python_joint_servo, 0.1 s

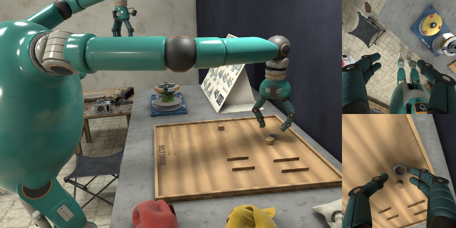R joints 70 75 -58 43 -88 86 -129, 507 -610 56, 0 1 -100, 39 -92 -1, 46, tips 0 -32 145, 12 31 147, -12 31 146. L joints 111 56 -68 88 -73 105 -30, 484 147 284, -1 1 -100, 0 -100 -1, 79, tips 0 49 146, 12 -48 147, -12 -48 147. Torso joints 468. Base. Camera -317 -1100 441, 60 72 -34, 75 -66 -7
right.servo_j([1.227, 1.305, -1.015, 0.755, -1.534, 1.502, -2.256])
right.gripper.move(0.046)
right.move_thumb(0.000, -0.032, 0.145)
right.move_index(0.012, 0.031, 0.147)
right.move_middle(-0.012, 0.031, 0.146)
left.servo_j([1.937, 0.978, -1.179, 1.530, -1.272, 1.833, -0.531])
left.gripper.move(0.079)
left.move_thumb(0.000, 0.049, 0.146)
left.move_index(0.012, -0.048, 0.147)
left.move_middle(-0.012, -0.048, 0.147)
torso.move(0.468)
base.move(0.000, 0.000, 0.000)

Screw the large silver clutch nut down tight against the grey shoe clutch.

right.servo_j([1.212, 1.294, -1.017, 0.744, -1.537, 1.480, -2.269])
left.gripper.move(0.080)
